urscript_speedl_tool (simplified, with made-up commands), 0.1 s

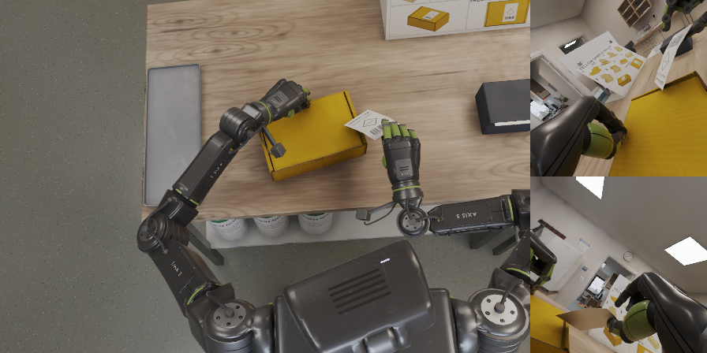R 155 1163 500, -12 47 88, -6 -88 46, 10, tips 15 29 124, 15 64 125, 7 43 74, -10 40 66, -21 39 60. L -29 1231 602, 30 91 28, -69 41 -60, 0, tips 16 -48 120, 20 -54 126, 6 -48 123, -10 -44 55, -22 -43 50. Base. Camera 2179, -9 94 32, 100 10 0

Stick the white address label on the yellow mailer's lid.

right: speedl(in_tool([-0.056, 0.007, -0.002, 0.00, 0.00, 0.00]), a=5)
right: rq_move(230)
right: set_thumb([0.000, 0.000, 0.000])
right: set_index([0.000, 0.000, 0.000])
right: set_middle([0.000, 0.000, 0.000])
right: set_ring([0.000, 0.000, 0.000])
right: set_little([0.000, 0.000, 0.000])
left: speedl(in_tool([0.006, 0.004, 0.005, 0.00, 0.00, 0.00]), a=5)
left: rq_move(255)
left: set_thumb([-0.010, 0.092, 0.029])
left: set_index([0.010, -0.053, 0.013])
left: set_middle([0.004, -0.038, 0.010])
left: set_ring([-0.010, -0.008, -0.017])
left: set_little([-0.004, -0.009, -0.016])
set_base([0.000, 0.000, 0.00])
